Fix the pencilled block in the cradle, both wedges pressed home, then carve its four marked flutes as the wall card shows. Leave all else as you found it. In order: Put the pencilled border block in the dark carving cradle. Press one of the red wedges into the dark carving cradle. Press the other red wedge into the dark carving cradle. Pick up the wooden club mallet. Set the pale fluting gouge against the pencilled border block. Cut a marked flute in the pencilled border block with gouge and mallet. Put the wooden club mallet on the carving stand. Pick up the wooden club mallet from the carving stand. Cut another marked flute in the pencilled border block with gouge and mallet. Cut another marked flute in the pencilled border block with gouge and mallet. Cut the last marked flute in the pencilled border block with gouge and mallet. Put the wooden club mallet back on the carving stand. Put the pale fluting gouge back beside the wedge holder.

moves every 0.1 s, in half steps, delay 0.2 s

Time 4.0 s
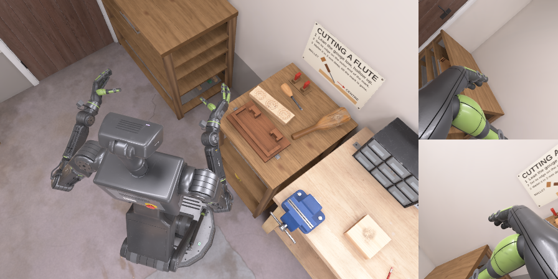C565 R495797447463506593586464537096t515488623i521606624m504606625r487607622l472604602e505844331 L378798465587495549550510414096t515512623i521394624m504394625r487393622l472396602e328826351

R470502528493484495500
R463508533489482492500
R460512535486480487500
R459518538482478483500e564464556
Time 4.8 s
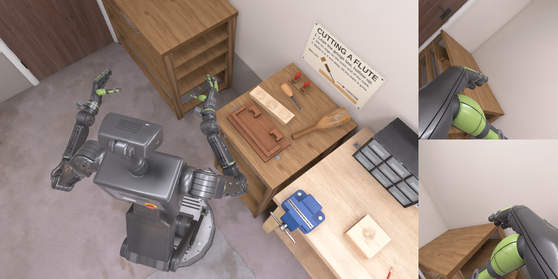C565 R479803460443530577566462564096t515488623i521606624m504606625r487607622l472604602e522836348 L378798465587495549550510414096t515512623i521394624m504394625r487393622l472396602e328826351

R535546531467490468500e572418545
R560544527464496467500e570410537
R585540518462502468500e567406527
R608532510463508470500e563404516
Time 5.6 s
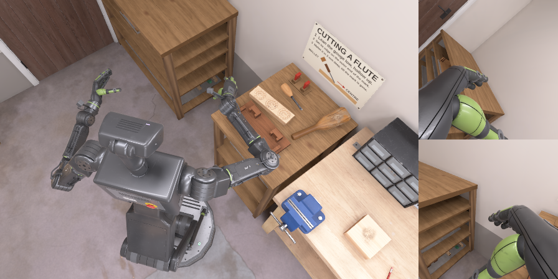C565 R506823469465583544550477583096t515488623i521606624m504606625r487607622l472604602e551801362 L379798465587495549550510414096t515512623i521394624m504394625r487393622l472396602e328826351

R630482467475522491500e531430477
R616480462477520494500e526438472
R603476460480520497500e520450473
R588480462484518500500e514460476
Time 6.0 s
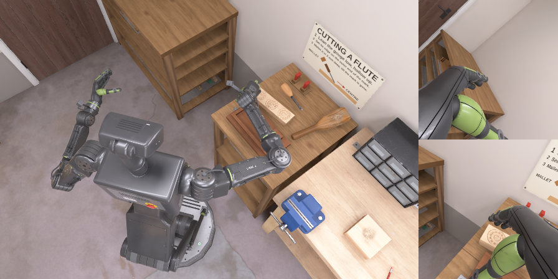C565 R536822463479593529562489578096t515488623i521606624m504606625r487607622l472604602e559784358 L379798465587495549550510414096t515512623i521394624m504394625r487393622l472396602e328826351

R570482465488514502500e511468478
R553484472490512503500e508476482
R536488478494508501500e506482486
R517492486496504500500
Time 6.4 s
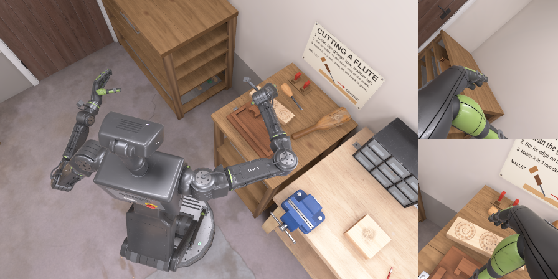C565 R554818456482596521571498571096t515488623i521606624m504606625r487607622l472604602e562775352 L379798465587495549550510414096t515512623i521394624m504394625r487393622l472396602e328826351

R508492493
hold
hold
R497498499
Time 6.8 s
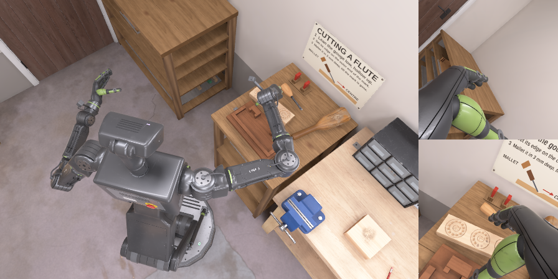C565 R558817453482597519573500569096t515488623i521606624m504606625r487607622l472604602e563772350 L379798465587495549550510414096t515512623i521394624m504394625r487393622l472396602e328825351

hold
hold
R498496496
hold
R498496496
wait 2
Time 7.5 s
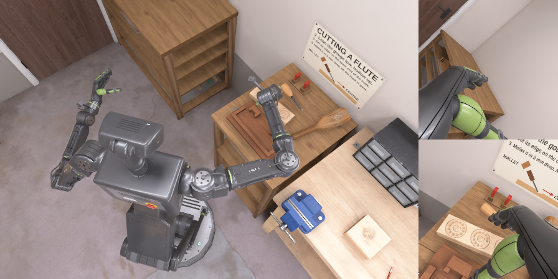C565 R557817453482597519573500569096t515488623i521606624m504606625r487607622l472604602e563772350 L379798465587495549550510414096t515512623i521394624m504394625r487393622l472396602e328825351

hold
R504504503t500505501i500495501m500495500r500495500l500497502
R510512506
R519526510t500505501i500493501m500495500r500495500l500497502
R527536513t500504500i500496500m500495500r500495500l500496502
R532546517t500515502i500494501
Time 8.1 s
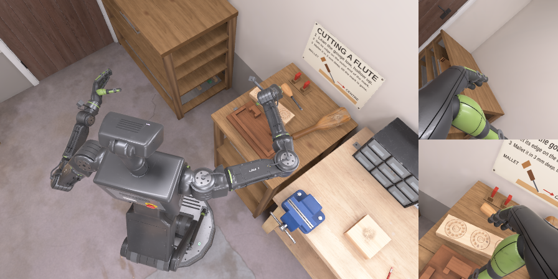C565 R558819454482597519573500569095t515492624i521601625m504602625r488602622l472602604e563773351 L379798465587495549550510414096t515512623i521394624m504394625r487393622l472396602e328825351

R535550519502502499500t500502500i500500499r500498500
R535548519i500501500
R530542518
R522530511
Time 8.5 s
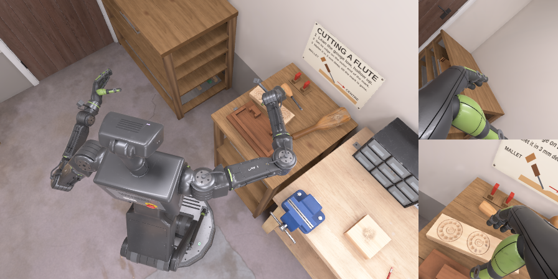C565 R565828458482597519573500568080t515502625i521595626m504598625r488598622l472598605e562776354 L379798465587495549550510414096t515512623i521394624m504394625r487393622l472396602e328825351

R513516507
R505506502
hold
hold
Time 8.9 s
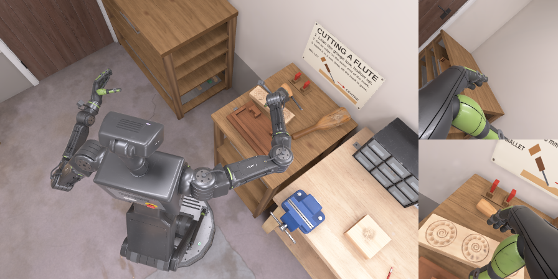C565 R570836461482597519573500568086t515497624i521597626m504598625r488598622l472598606e560779358 L379798465587495549550510414096t515512623i521394624m504394625r487393622l472396602e328825351

R499496498
hold
hold
hold
R501496497
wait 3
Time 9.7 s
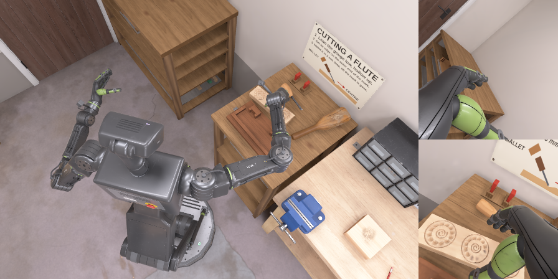C565 R571836461482597519573500568086t515497624i521597626m504598625r488598622l472598606e560779358 L379798465587495549550510414096t515512623i521394624m504394625r487393622l472396602e328825351

R498502501
R499510503500498500500
R501522506
R501530511500496500500
R501540511
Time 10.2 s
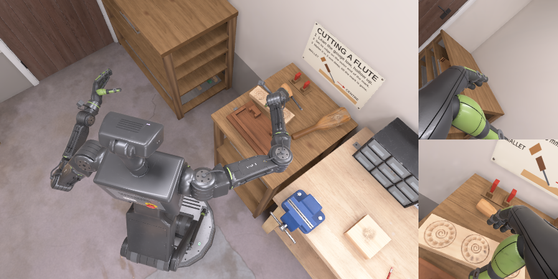C565 R571837462482597519573500568086t515497624i521597626m504598625r488598622l472598606e560780358 L379798465587495549550510414096t515512623i521394624m504394625r487393622l472396602e328825351

R499546512500496500500e488512525
R500544509e488514520
R501536506501498497500
R500530500
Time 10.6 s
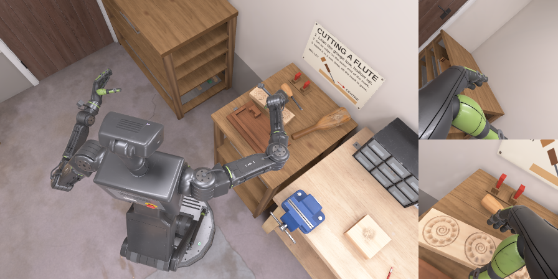C565 R571846464481597518571501570086t515497624i521597626m504598625r488598622l472598606e557783362 L379798465587495549550510414096t515512623i521394624m504394625r487393622l472396602e328826351

R499520498
R501514497500500500500
R500508500
hold
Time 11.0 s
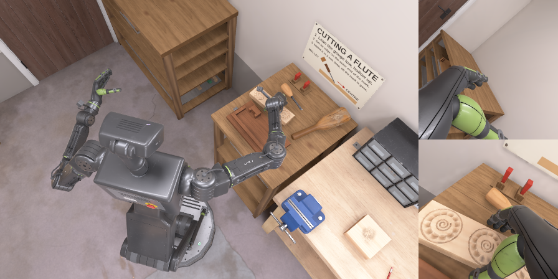C565 R571853465482597518570500571086t515497624i521597626m504598625r488598622l472598606e556786364 L379798465587495549550510414096t515512623i521394624m504394625r487393622l472396602e328826351

R499498498
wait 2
Rt500505500i500496500m500495500r500495500l500499501
hold
Rt500505500i500497500m500495500r500495500l501497501
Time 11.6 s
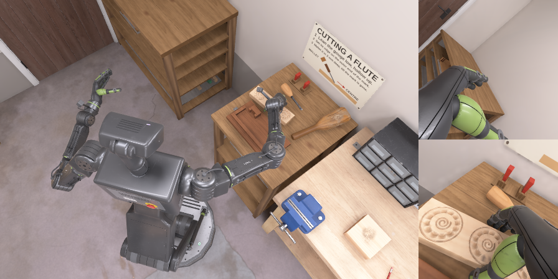C565 R571854465482597518570500571086t515497624i521597626m504598625r488598622l472598606e555787365 L379798465587495549550510414096t515512623i521394624m504394625r487393622l472396602e328826351

Rt500505500i500497500m500495500r500495500l500495502
Rt500505500i500497500m500495500r500495500l500494502
Rt500504500i500497500m500495500r500495500l500494501
Rt500499500i500497500m500495500r500495500
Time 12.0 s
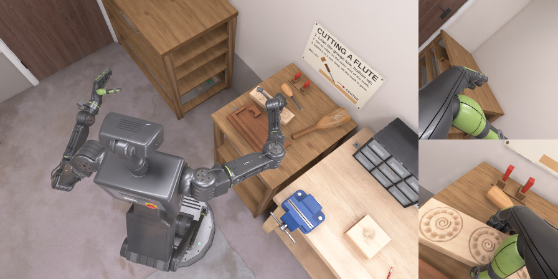C565 R571854465482597518570500571074t515503624i521592626m504591625r488591622l473592608e555787365 L379798465587495549550510414096t515512623i521394624m504394625r487393622l472396602e328826351

Ri500497500m500495500r500495500l499503499
Ri500497500m500495500r500495500
Ri500497500m499500500r500495500
Ri500497500m500501500r500501500
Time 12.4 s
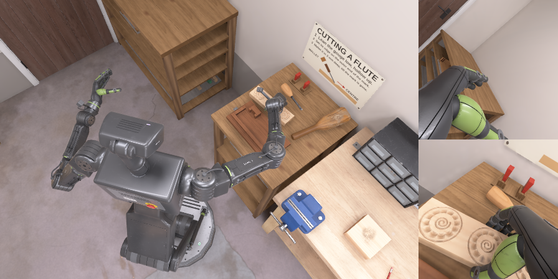C565 R571854465482597518570500571070t516502624i521588626m504585625r488585622l473586610e555787365 L379798465587495549550510414096t515512623i521394624m504394625r487393622l472396602e328826351

Ri500496500r500501500
Ri500496500
Rt499502500i500501500m500499500
Rt500524499i500490499m500494499r500497500l500502500
Rt502545493i500479497m500488498r500495500l500501500
Rt505558484i499470494m500484497r500492499l500499500
Rr500491499l500497501
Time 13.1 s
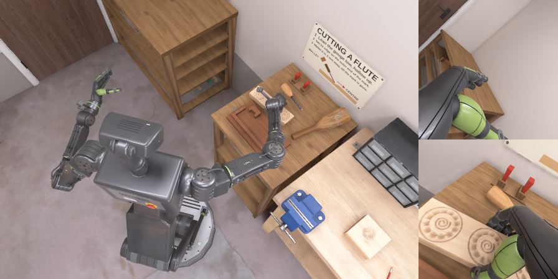C565 R571854465482597518570500571066t515503624i521584626m504584625r488584622l473589609e555787365 L379798465587495549550510414096t515512623i521394624m504394625r487393622l472396602e328826351

Rt505557482i499468493m501481496
Rr501491499
Rt503556482l500501500
hold
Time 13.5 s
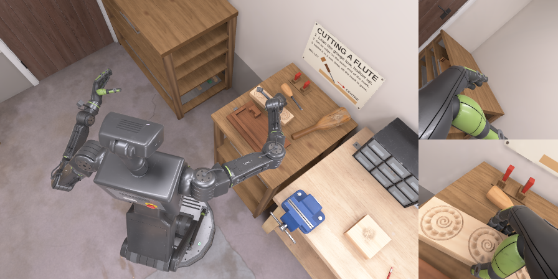C565 R571854465482597518570500571063t516506625i520584625m504584625r487583622l473587610e555787365 L379798465587495549550510414096t515512623i521394624m504394625r487393622l472396602e328826351

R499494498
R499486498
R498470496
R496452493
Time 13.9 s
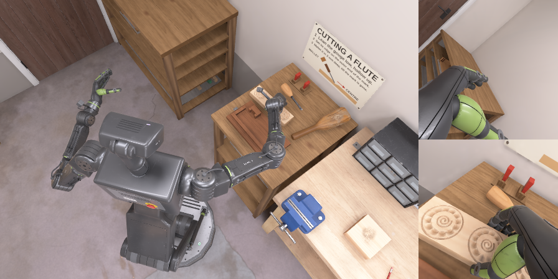C565 R571854465482597518570500571063t517506625i520584625m504584625r487583622l473587610e555787365 L379798465587495549550510414096t515512623i521394624m504394625r487393622l472396602e328826351

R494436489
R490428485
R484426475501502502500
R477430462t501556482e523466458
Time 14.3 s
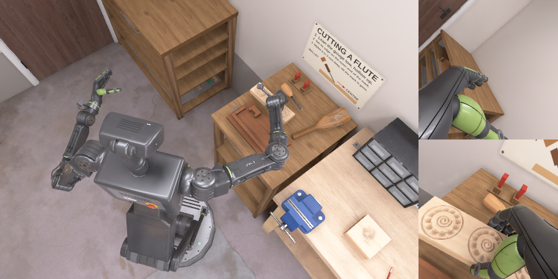C565 R571844464482597518570500571063t517506625i520584625m504584625r487583622l473587610e557783362 L379798465587495549550510414096t515512623i521394624m504394625r487393622l472396602e328826351

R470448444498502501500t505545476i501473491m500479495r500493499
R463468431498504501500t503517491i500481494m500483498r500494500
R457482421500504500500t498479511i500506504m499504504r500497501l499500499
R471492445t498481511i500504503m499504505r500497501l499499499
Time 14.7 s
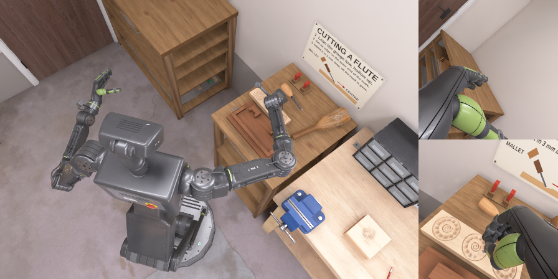C565 R565831455482597519572500570000t517553613i521559622m505560620r488574620l473587610e562777353 L379798465587495549550510414096t515512623i521394624m504394625r487393622l472396602e328826351

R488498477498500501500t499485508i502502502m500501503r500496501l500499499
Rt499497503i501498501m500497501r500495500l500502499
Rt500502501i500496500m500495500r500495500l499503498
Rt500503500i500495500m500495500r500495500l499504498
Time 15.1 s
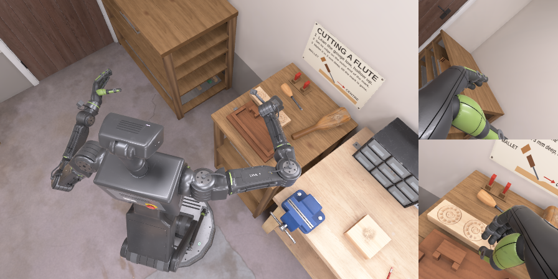C565 R561830445483597519573500569010t515536624i521562625m504560625r488569622l473582611e565775343 L379798465587495549550510414096t515512623i521394624m504394625r487393622l472396602e328826351

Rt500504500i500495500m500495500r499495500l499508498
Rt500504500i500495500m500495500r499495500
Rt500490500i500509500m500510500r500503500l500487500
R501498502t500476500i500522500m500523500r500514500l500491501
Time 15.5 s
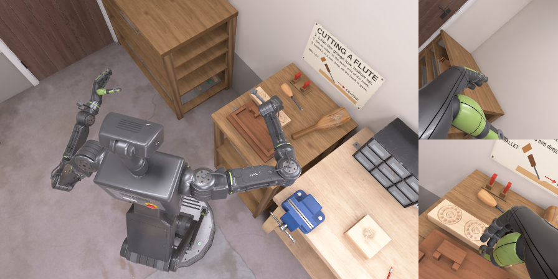C565 R561830446482597519573500569001t515539624i521556626m504554625r487562622l473587610e565775343 L379798465587495549550510414096t515512623i521394624m504394625r487393622l472396602e328826351

R501502506500502500500t500466500i500531500m500529500r500528500l500507498
R503504510t500466500i500533500m500528501r500527501l500522495
R505506513500504500500m500523499r500520500l500517495
R507506517t500489499i500510499m500514499r500511499
